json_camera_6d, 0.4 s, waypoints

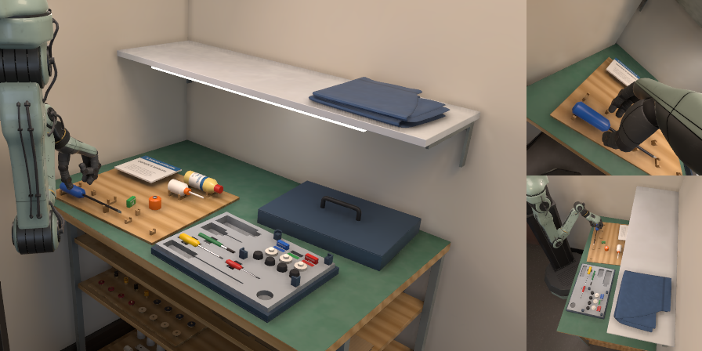R -557 16 1745, -6 92 40, 59 -29 76, 43, tips 19 25 148, 31 87 150, 8 87 150, -14 49 80. Base. Camera 1625, 6 -91 -40
{"arm": {"position": [-0.557, 0.016, 1.745], "rotation": [-0.806, -0.281, 0.520, 0.588, -0.288, 0.756], "gripper": 0.043, "thumb": [0.019, 0.025, 0.148], "index": [0.031, 0.087, 0.150], "middle": [0.008, 0.087, 0.150], "ring": [-0.014, 0.049, 0.080]}, "base": [0.000, 0.000, 0.000]}

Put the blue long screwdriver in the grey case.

{"arm": {"position": [-0.572, 0.033, 1.771], "rotation": [-0.807, -0.282, 0.520, 0.588, -0.288, 0.756], "gripper": 0.043, "thumb": [0.020, 0.024, 0.149], "index": [0.030, 0.087, 0.150], "middle": [0.008, 0.087, 0.150], "ring": [-0.014, 0.049, 0.080]}, "base": [0.000, 0.000, 0.000]}
